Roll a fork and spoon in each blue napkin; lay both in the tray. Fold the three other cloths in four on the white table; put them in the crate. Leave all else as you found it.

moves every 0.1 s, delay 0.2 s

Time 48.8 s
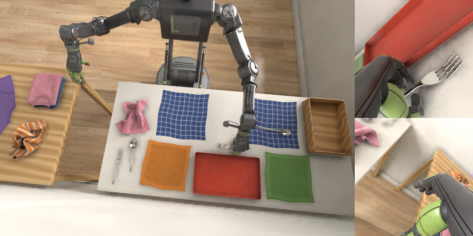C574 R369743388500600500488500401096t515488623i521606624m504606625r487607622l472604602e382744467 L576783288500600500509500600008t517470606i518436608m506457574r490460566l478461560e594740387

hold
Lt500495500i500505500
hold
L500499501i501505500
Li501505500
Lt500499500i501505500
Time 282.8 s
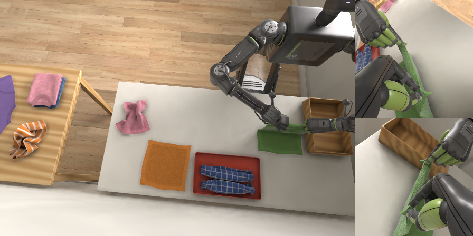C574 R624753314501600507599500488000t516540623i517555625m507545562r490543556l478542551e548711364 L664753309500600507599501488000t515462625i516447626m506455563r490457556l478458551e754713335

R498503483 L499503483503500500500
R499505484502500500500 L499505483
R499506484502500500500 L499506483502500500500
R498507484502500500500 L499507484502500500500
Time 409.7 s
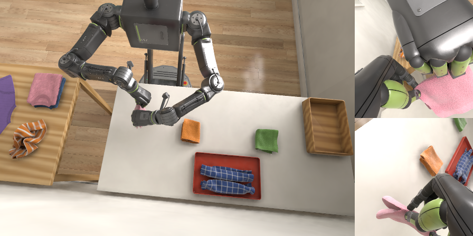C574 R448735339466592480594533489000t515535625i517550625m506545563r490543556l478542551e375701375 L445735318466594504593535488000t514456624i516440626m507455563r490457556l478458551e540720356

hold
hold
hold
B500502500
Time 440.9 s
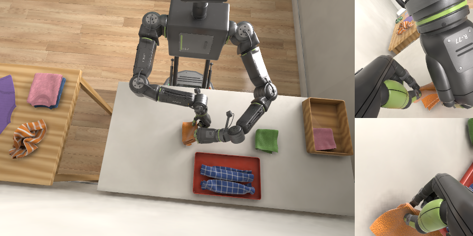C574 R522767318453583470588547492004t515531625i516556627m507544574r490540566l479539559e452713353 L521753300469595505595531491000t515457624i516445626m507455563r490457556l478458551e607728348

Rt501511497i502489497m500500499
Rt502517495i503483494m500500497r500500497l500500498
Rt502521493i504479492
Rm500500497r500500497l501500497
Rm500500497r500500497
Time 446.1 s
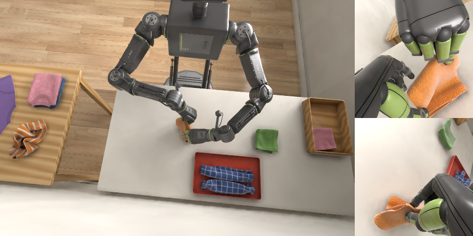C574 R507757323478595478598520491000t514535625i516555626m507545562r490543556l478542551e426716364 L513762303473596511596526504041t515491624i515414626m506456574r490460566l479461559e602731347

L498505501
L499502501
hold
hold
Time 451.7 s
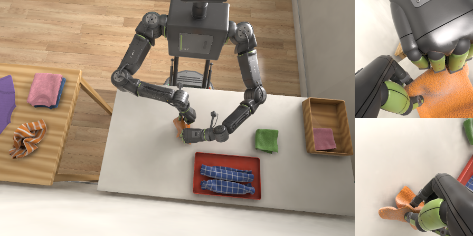C574 R502759323456587478589545497000t515534625i516554626m507545562r490543556l478542551e432710359 L501761302455589503589545497002t515468625i516447626m506455563r490457556l478458551e598739349

R499510502 L498510501
R501510501500500497500 L500509501500500497500
R502510501500500493500 L502510501500500494500
R502509500500500491500 L503508501500500491500
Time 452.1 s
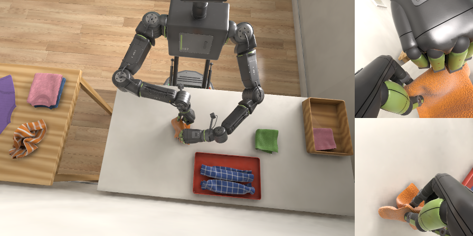C574 R501762323453585477588548497001t515534625i516554626m507545562r490543556l478542551e433710359 L500765302450587504587550498002t515468625i516447626m506455563r490457556l478458551e597741351

R502509500500500491500 L503508501500500490500
R503507501500500492500 L503506500499500492500
R502505501500500494500 L502505500499500494500
hold
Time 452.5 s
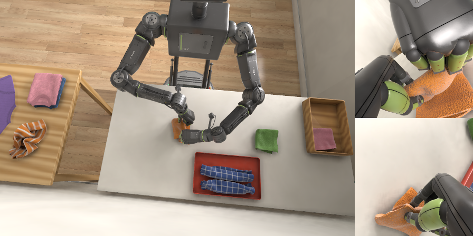C574 R502767323463590477593537497000t515534625i516554626m507545562r490543556l478542551e430715361 L502769302462592503592538497002t515468625i516448626m506455563r490457556l478458551e596739349

L500499501500500499500t502478492
hold
hold
R500498501500500503500 L501499501500500502500
R500497501500500507500 L501498501500500505500
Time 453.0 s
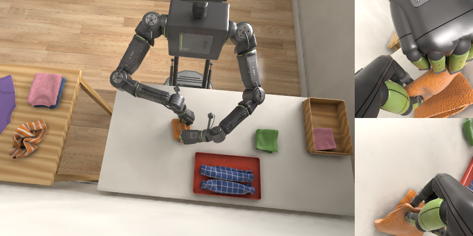C574 R503768323467591477594533497000t515535625i516554626m507545562r490543556l478542551e428717363 L502770302465594503594535497002t515468625i516448626m506455563r490457556l478458551e596738348

R501496501500500511500 L501497501500500509500
R502496501500500514500 L501497502500500512500
R501496501500500516500 L500498502500500513500i504522491
R500496501500500516500 L498498502500501512500
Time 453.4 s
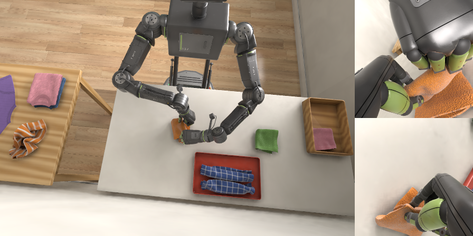C574 R502767323456587477590544497000t515534625i516554626m507545562r490543556l478542551e432715360 L502769302457590503590543497002t515468625i516448626m506455563r490457556l478458551e597740350

R497497501500500514500 L494499502500501508500
R494499502500500512500 L491501502
R491501502500500508500 L490502502
R489503502500500505500 L490502502500500500500
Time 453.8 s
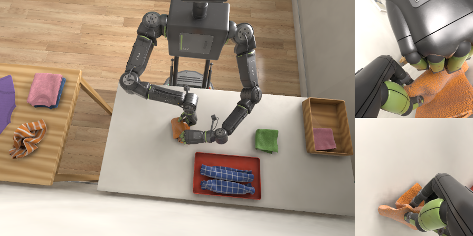C574 R501766323437574478577564498001t515533625i516553626m507545562r490543556l478542551e443710355 L500769302444583504583556497002t515469625i517448626m506455563r490457556l478458551e595747354

R488503502500500503500 L490502502
R488504503500500502500 L490503502
R490503502500500502500 L492502502
R493502502 L495501502
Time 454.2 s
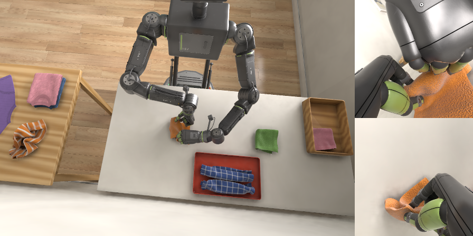C574 R496767324433571478573568498001t515533625i516553626m507545562r490543556l478542551e441710356 L496771303444583504583556497002t515469625i517448626m506455563r490457556l478458551e592747353

L498500501
R499500501
hold
R500499501
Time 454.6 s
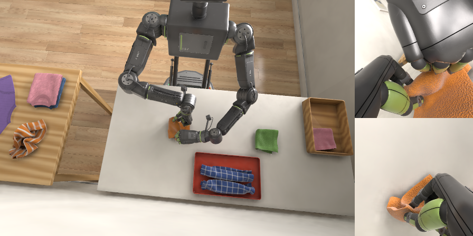C574 R494768324432570478572569498001t515533625i516553626m507545562r490543556l478542551e440710356 L495771303444583504583556497002t515469625i517448626m506455563r490457556l478458551e591748353

hold
R500499501500500497500 L499498501500500497500
R499499501500500493500 L499498501500500494500e501490493
R498499501500500489500 L498498501499500490500
R498499501499500485500 L498499501499500487500
R497499501499500484500e474506513 L498498501500500486500
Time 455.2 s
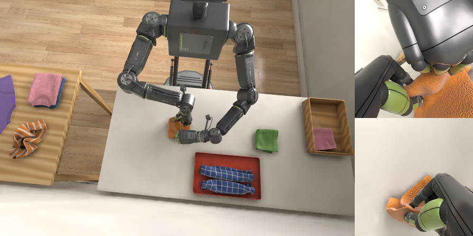C574 R494768324436573478576566498001t515533625i516553626m507545562r490543556l478542551e438711357 L494771303448585504585552497002t515469625i517448626m506455563r490457556l478458551e592746352

R497500501500500484500 L498499501500500486500
R498500501500500483500 L498499501500500485500
R498500501500500483500 L498499501500500485500
R498500501500500484500 L498498501499500486500
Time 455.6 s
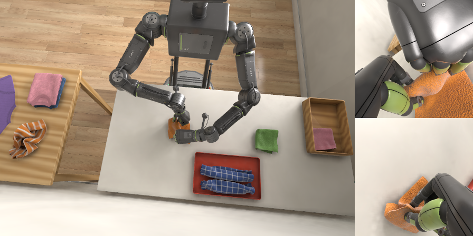C574 R494769324454586477588547497000t515534625i516554626m507545562r490543556l478542551e427714363 L494772303466594503594534497002t515469625i517449626m506455563r490457556l478458551e590738347

R498500500500500484500 L498499500499500486500
R499500501500500483500 L499500500500500485500
R499501501500500483500 L500500501500500485500e483481491
R499502501500500484500 L500501501500500486500
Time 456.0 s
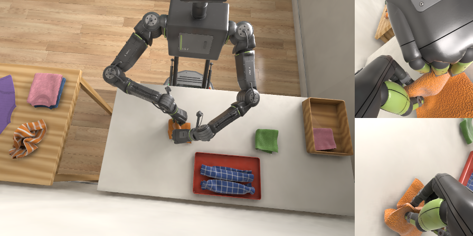C574 R494769324476594477597524497000t514535625i516554626m507545562r490543556l478542551e418719370 L494772303487599502599513497002t515469625i517449625m506455563r490457556l478458551e585731343

R500502500500500484500 L501501500499500485500
R501503500499500484500 L502502500499500485500
R502504501499500484500 L502502500500500486500t502476492
R503504501500500483500 L503502501500500486500
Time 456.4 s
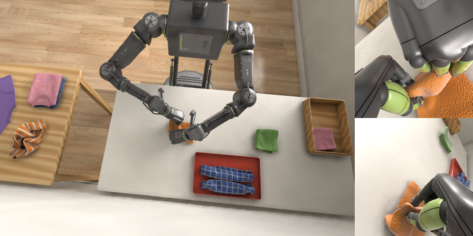C574 R495771324500597476600500497000t514536625i516555626m507545562r490543556l478542551e411725379 L495773303509600501600491497002t515470625i517450625m506455563r490457556l478458551e578724340

R503504500500500483500 L504503501500500485500
R503504500500501483500 L505502500499500486500
R504504500500500484500e500517513 L506502500500500488500
R507503500500500489500 L509501500500500492500t502475492
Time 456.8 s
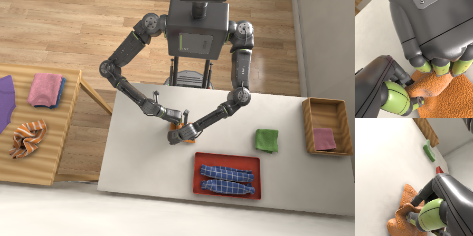C574 R496772324523594475597475497000t513536624i516555627m507545562r490543556l478542551e408732386 L496774303530595501595470497003t515470625i517450625m506455563r490457556l478458551e569719339

R511503500500500493500 L511501500
R514502500500500496500 L513501500
R514500500 L513500500500500499500i504520491
R514500500500500499500 L512499500
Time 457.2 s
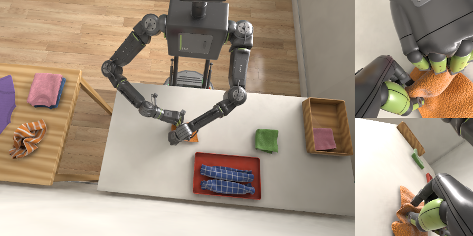C574 R499774323539588475591459497000t513536624i516555627m507545562r490543556l478542551e409737389 L500775302541591500591459497003t515471625i517450625m506455563r490457556l478458551e565717339

R514500500 L512499500t502474492
R513500500500500499500 L512500500500501499500
R513500499 L512500500e507497499
R511500499499500499500 L510499500500500499500
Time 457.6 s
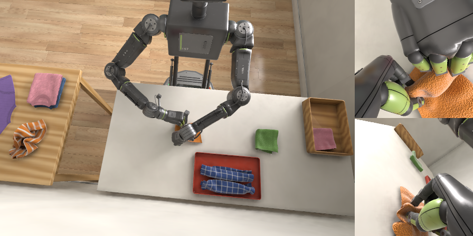C574 R505774323541588475590457497000t513537624i516555627m507545562r490543556l478542551e412739387 L505775302542591500591458497003t515471625i517451625m506455563r490457556l478458551e570717338

R509500500 L507499500
R505500501500500499500 L504499501
L502499501
R501500501
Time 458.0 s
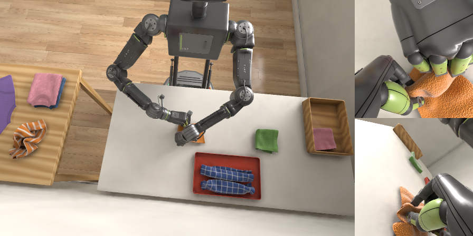C574 R509774322542587474590456497000t513537624i516555627m507545562r490543556l478542551e414740385 L509776301543590500590457497003t515470626i517450625m506455563r490457556l478458551e573717338

hold
hold
hold
L501499501
L502499501
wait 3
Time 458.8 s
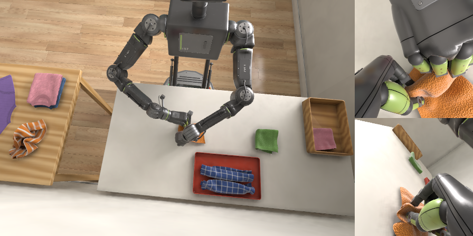C574 R509774322543587474589455497000t513537624i516555627m507545562r490543556l478542551e415740385 L509776301544590500590456497003t515470626i517450625m506455563r490457556l478458551e573717338

L501499501500500501500
R502499501500500503500t504516494i504480492m500500501r500500501 L502498501500500504500t502479494i503514494m500500501r500500501
R503498501500500507500t503498499i501500499m500500502r500499504l500499501 L502497501500500506500t501496498i500494501m500501505r500502504l501501504
R503497501500499508500t502480501i499520500m500497507r500497505l500499505 L503497500500500508500t500513499i498477502m500499507r500502508l501502507
R503497501500499508500t502476500i499525499m500499506r500499505l501498507e501486488 L503497501500500508500t501519499i499473501m500501509r500502508
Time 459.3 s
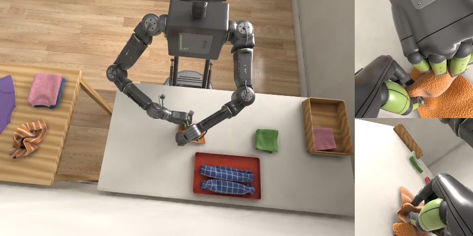C574 R509774322540588474591458497000t513536624i516556627m507545563r490543557l478542551e415740385 L509775301540592500591460497003t515470626i517449625m506455563r490457556l478458551e574717338

R503497501500500508500t501475500i499526498 L503496501500500508500t500521499i499476498m500502505l500501504
R503496501500500508500t501482499i500512499m499501506r500500502l500499504 L502496501500500508500t500510500i500486498m500501504
R502496501500500508500t501488499i500503500r500500502 L502496501500500508500t500503500r500500501l500500502
R502496501500500508500i500499500m500500504r500500502l500500501 L502496501500500508500t500499500i500498500r500500501l500500501
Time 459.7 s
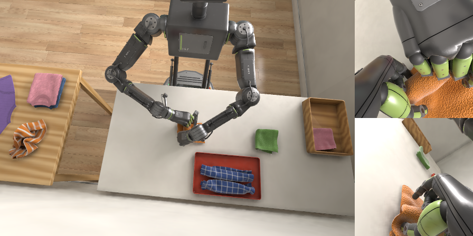C574 R510774322529592475595469497036t515512624i515582625m507544569r490541562l479539558e415734380 L510774301529596501596471497035t515489624i515421626m506457573r490460565l479461558e580719339

R502496501500500508500r500500502 L503496501500500508500
R502496501500500508500t500505501r500500502 L503495500500500508500
R503495501500500508500t500507501 L502495501501500508500
R503494502500500508500t500507501 L502494501500500508500
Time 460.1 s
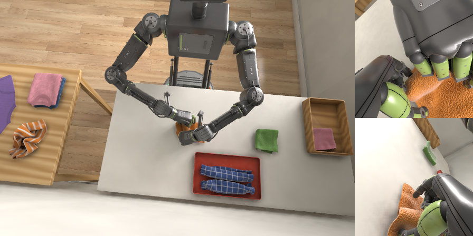C574 R510773322518595475598481497045t516503623i515582625m506544574r490541565l478539559e416730376 L510773301518598501598482497037t515489624i515417625m506456574r490460566l479461560e586721340

R502494502500500508500 L503495501500500508500
R501494501500500507500 L503494501500500508500
R501493501500500505500 L502492501500500506500
R501490501500500503500 L501488501
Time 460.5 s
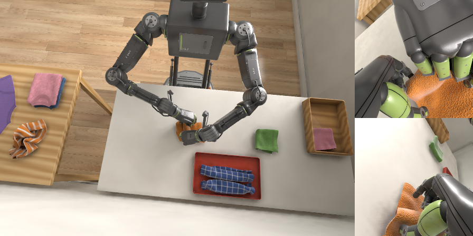C574 R511770322506597476600493497037t516511625i515582625m506544574r490541566l479539559e420725371 L511771301504600502600496496037t515489624i515417625m506456574r490460566l478461560e592725342

R501485501500500502500 L500484500500500501500
R502481501500500502500 L501480500500500502500e503490498
R502483502 L502482500
R502487502500500501500 L502486501500500501500
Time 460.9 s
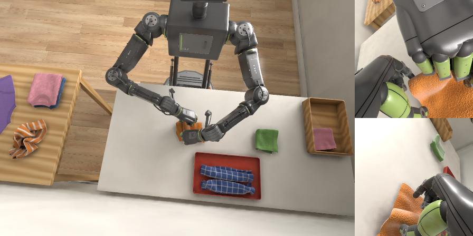C574 R511766322502597476600497497037t516511625i515582625m506544574r490541566l479539559e420722369 L511766301501600502600499496037t515489624i515417625m506456574r490460566l478461560e594724342

R500493501
hold
hold
R500499501
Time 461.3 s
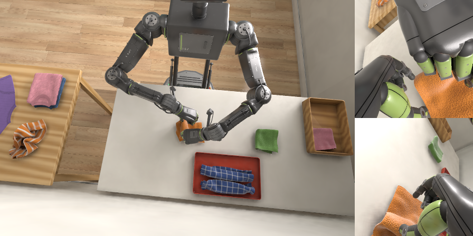C574 R511762323501597476600498497037t516511625i515582625m506544574r490541566l479539559e421719368 L511762301500600502600500496037t515489624i515417625m506456574r490460566l478461560e595721341

L500498501
hold
L499498501
L499498501
hold
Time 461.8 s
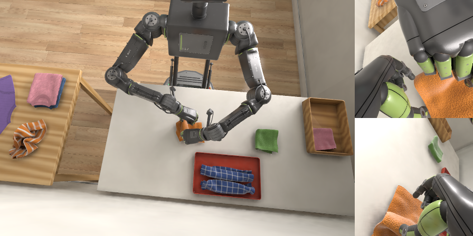C574 R511762323501597476600498497037t516511625i515582625m506544574r490541566l479539559e421719368 L511761301500600502600500496037t515489624i515417625m506456574r490460566l478461560e595721341

hold
hold
R494499500 L507499501
R487499500501501501500 L514500501499501501500
R478500499501502501500e486495509 L522501502499502501500
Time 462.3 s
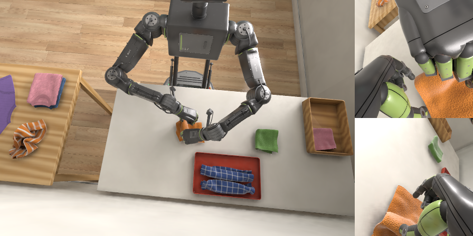C574 R511762323501597476600498497037t516511625i515582625m506544574r490541566l479539559e421719368 L511761301500600502600500496037t515489624i515417625m506456574r490460566l478461560e595721341

R473500498501502501500 L528502504499503500500
R471502497502503500500 L530504507499503500500
R472505494502503500500 L529507509
R473509491 L526510512500501500500
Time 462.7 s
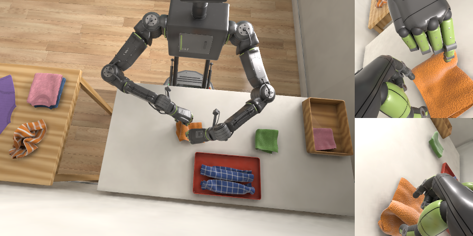C574 R501762322499597478600499494037t516511625i515582625m506544574r490541566l479539559e414718373 L521762301499600500600501493037t515489624i515417625m506456574r490460566l478461560e604722345

R476512489 L524512515
R480516487 L522515516
R485518487 L519517514
R492518491 L511517509e510503508
